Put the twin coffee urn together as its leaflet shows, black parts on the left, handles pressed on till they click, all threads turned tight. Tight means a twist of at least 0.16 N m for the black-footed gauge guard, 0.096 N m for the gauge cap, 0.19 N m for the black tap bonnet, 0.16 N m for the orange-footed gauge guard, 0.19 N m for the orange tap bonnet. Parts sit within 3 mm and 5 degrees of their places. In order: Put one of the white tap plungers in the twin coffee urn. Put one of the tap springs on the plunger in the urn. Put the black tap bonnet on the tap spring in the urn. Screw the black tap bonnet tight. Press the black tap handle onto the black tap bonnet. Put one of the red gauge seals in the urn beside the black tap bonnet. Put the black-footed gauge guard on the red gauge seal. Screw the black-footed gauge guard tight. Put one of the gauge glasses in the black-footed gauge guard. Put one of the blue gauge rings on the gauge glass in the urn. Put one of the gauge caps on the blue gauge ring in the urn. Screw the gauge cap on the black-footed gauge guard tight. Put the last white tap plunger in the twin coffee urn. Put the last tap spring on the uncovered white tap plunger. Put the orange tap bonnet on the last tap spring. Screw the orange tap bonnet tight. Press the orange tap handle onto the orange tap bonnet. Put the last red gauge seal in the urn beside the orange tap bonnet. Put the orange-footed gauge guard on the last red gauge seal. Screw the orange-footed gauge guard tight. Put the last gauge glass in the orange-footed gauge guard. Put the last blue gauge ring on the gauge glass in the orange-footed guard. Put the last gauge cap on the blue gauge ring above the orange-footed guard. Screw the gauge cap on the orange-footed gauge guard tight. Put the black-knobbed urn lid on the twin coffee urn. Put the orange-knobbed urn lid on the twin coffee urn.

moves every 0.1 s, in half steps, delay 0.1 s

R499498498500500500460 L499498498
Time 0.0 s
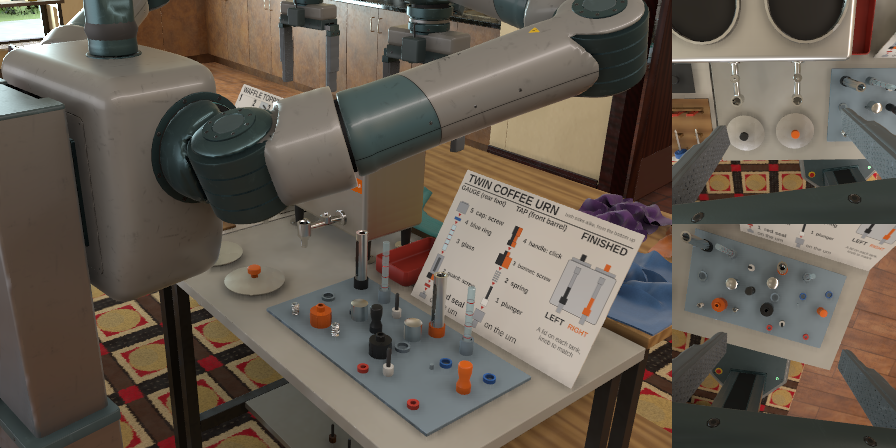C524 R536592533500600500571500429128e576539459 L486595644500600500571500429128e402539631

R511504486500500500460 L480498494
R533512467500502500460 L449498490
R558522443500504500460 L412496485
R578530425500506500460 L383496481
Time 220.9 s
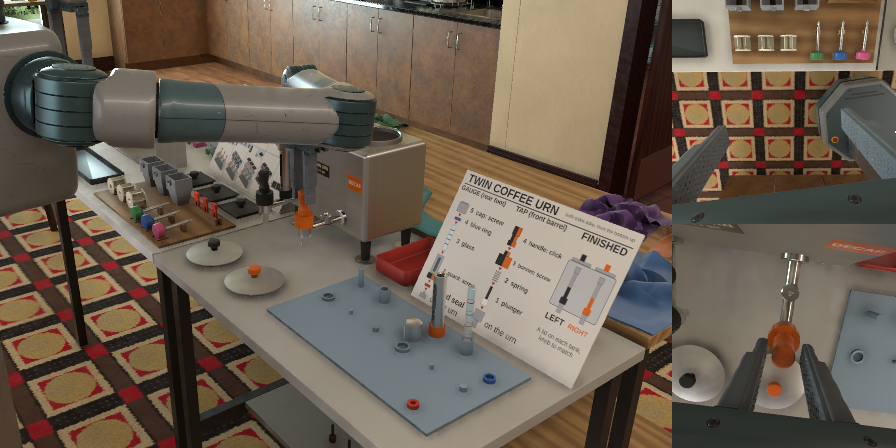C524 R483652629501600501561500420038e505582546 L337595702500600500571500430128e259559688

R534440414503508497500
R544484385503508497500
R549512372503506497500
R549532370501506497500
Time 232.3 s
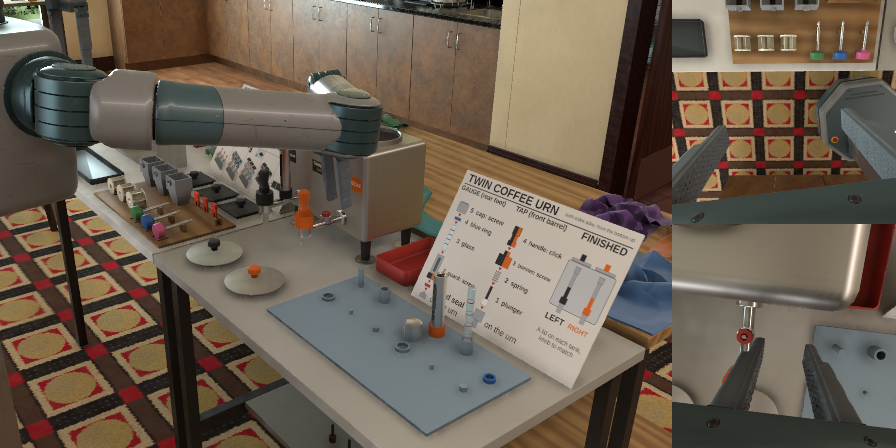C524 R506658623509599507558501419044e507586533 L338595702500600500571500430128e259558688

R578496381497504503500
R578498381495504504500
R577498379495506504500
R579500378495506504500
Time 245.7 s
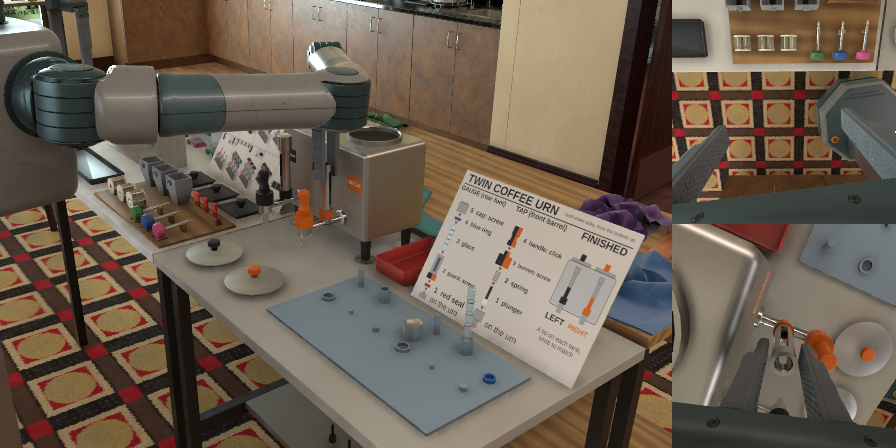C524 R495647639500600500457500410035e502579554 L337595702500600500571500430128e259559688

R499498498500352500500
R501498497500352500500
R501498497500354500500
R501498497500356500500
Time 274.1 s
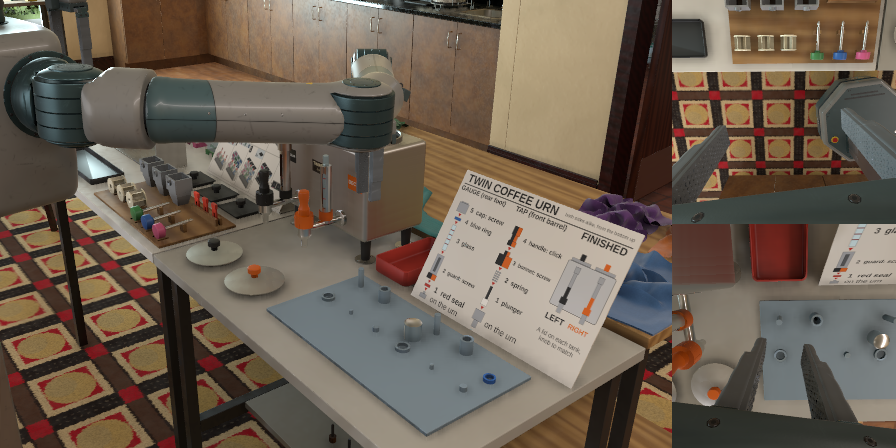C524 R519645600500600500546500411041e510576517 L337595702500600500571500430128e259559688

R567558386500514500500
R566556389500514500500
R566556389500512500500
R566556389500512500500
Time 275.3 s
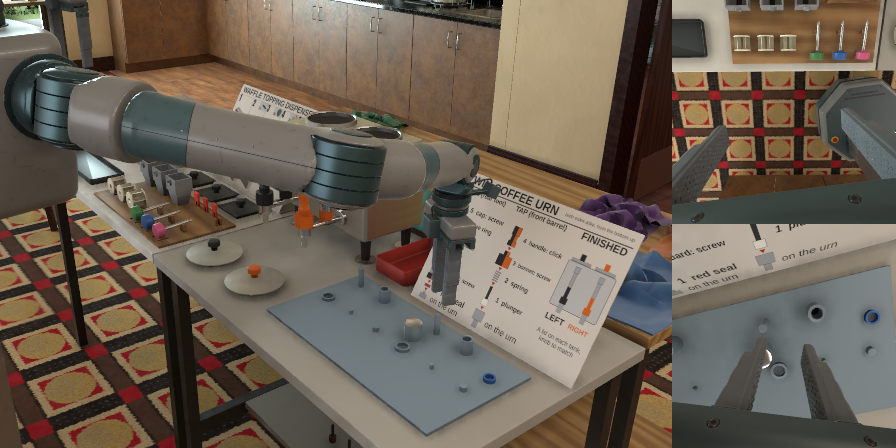C524 R553674545499600500525501403041e504585480 L338595701500600500571500430128e260559688

R564558390499510498500
R563560392499510498500
R557560399499512498500
R549558414499514498500
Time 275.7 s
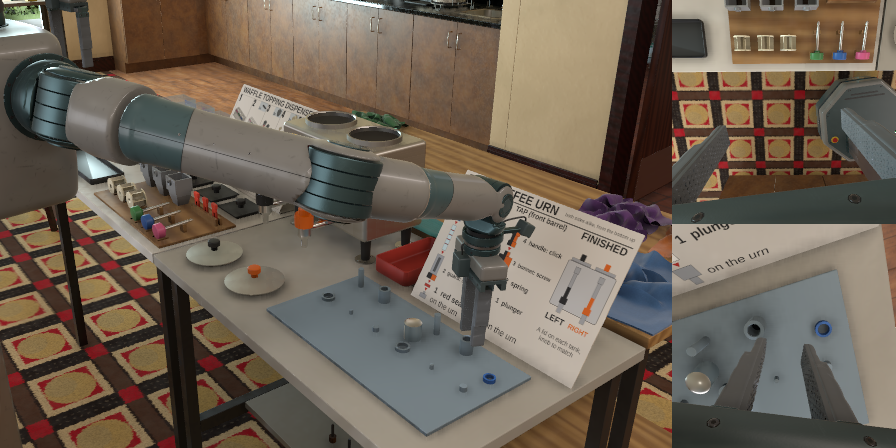C524 R566686525499600500518501402041e502589477 L338595701500600500571500430128e260559688

R536546440499512498500
R520526467
hold
hold
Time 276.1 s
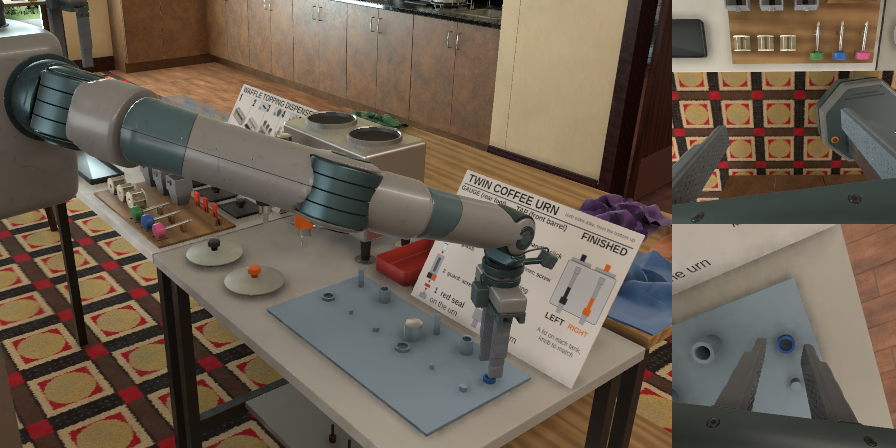C524 R571692518499600500513500401041e502593479 L338595701500600500571500430128e260559688

hold
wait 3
R496498502
hold
hold
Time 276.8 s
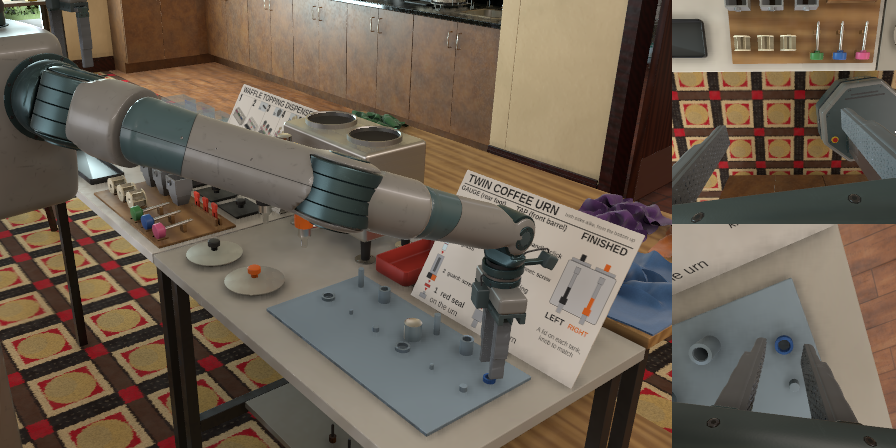C524 R570692518499600500513500401041e502593478 L338595701500600500571500430128e260559688

hold
hold
R498512496e501500513 Le501486502
R498524496501502497500
R498532496
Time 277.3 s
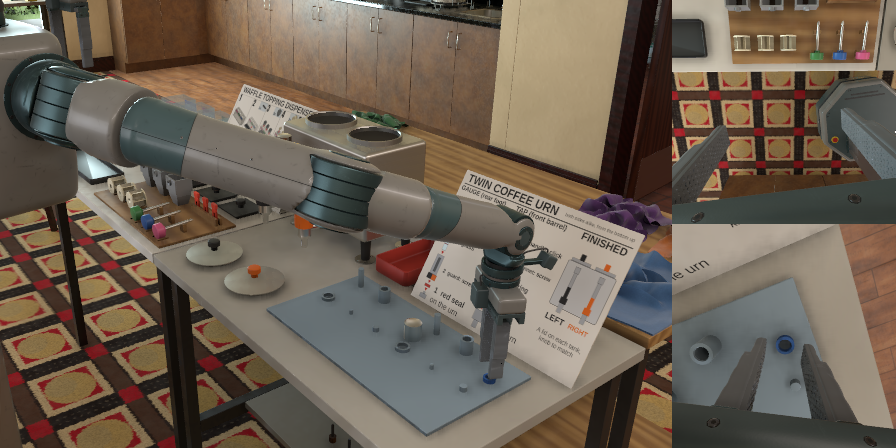C524 R570692518499600500513500401041e502592479 L338595701500600500571500430128e260559688

R497532499
R497520499
hold
hold
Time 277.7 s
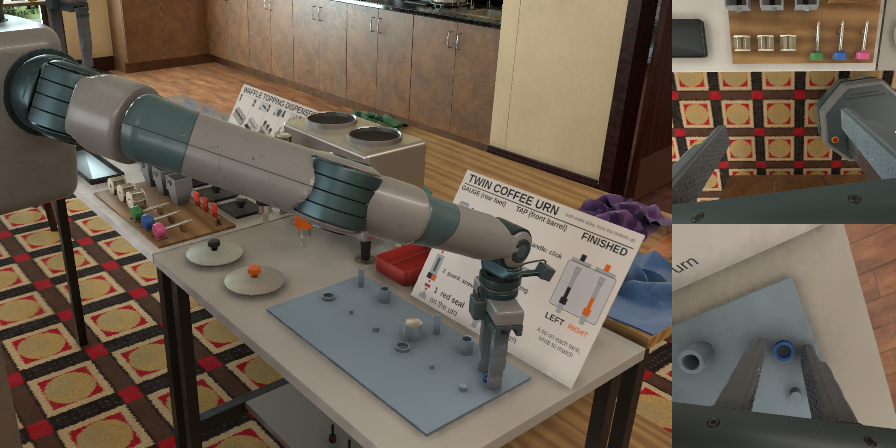C524 R570698517500600500512500401041e502594480 L338595701500600500571500430128e259558688

hold
R499498498500500500460
hold
hold
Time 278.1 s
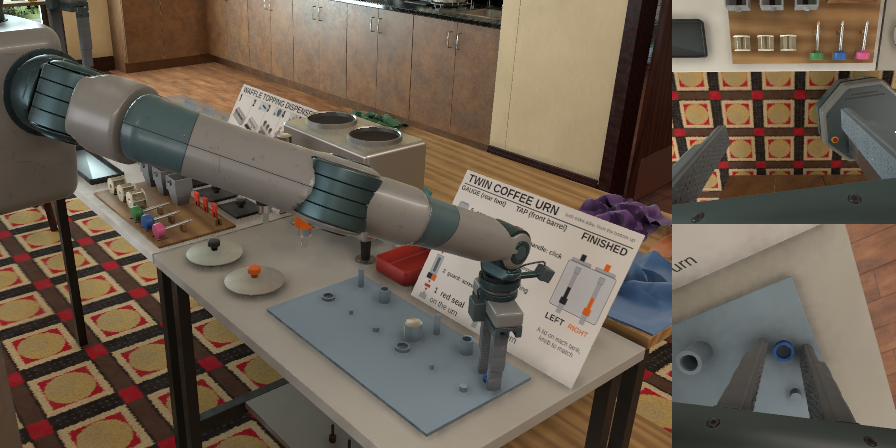C524 R570698517500600500512500401022e502594480 L338595701500600500571500430128e259558688

hold
R498480501
R497450499
R492420510500496500500
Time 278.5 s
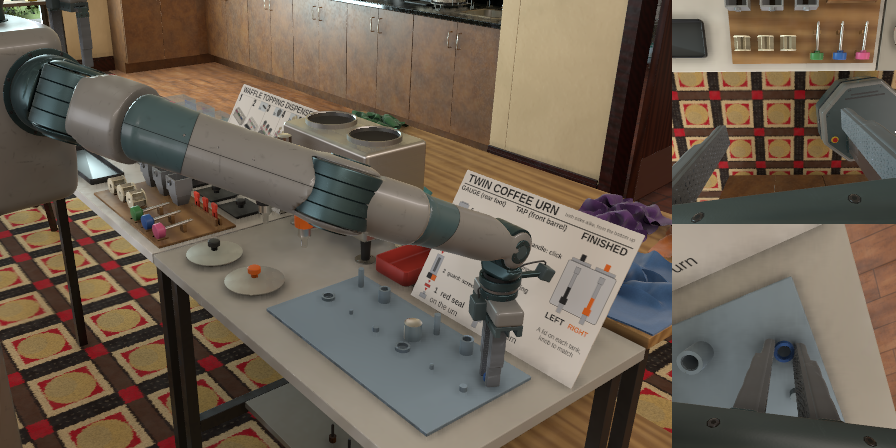C524 R570697517500600500512500401022e502594480 L338595701500600500571500430128e259558688

R478400530500490500500
R462396557501486502500
R450404578501486502500
R441418593501486502500
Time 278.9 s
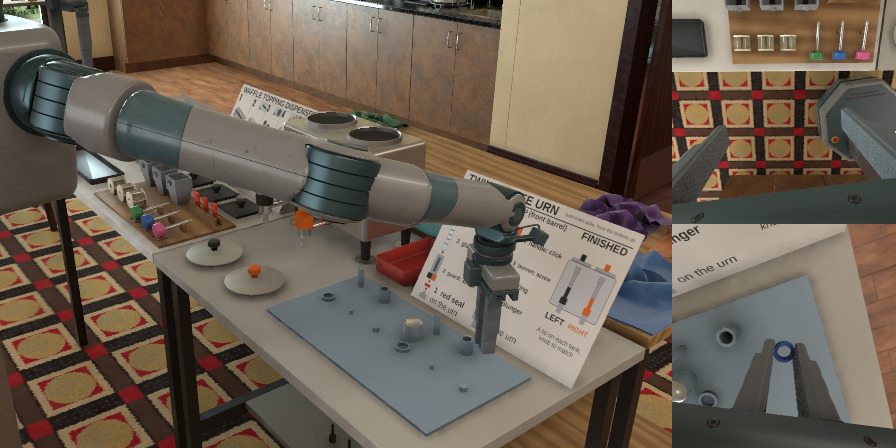C524 R567681523501600500518500402022e501587475 L338595701500600500571500430128e259558688

R435430602501488502500
R433436608500490500500
R432440610500490500500
R430444611500488500500e518484545
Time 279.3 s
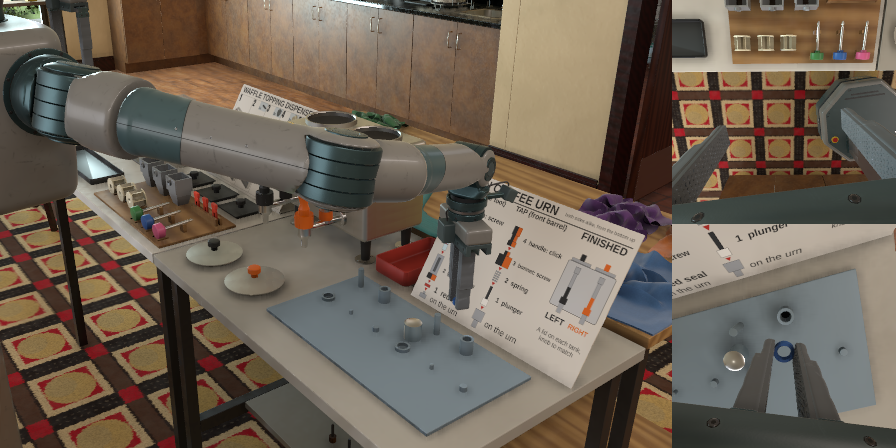C524 R556670540501600501524500403022e502583476 L338595701500600500571500430128e259558688

R429444609501488502500
R429446609499488503500
R431446608501488502500
R431446608501488502500
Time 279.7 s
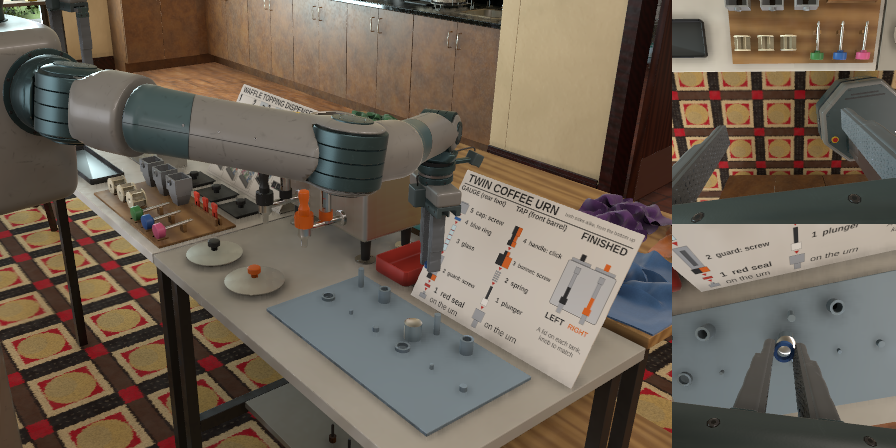C524 R545660559500600500531500405022e505581483 L338595701500600500571500430128e259558688

R431444608500488500500
R430444611500486500500
R430446611500486500500
R430446611501488502500e514480595
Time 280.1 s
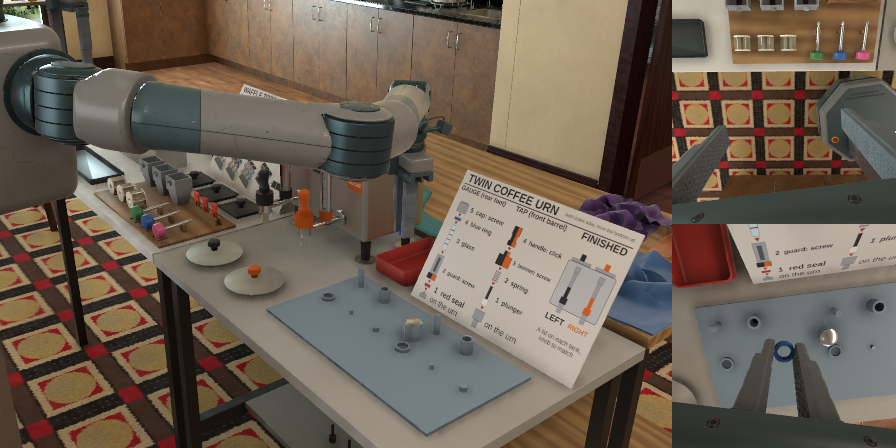C524 R532650580501600500539500408022e508579498 L338595701500600500571500430128e259558688

R431446608501488502500
R431444608500488500500
R431444608500488500500
R431444608500488500500
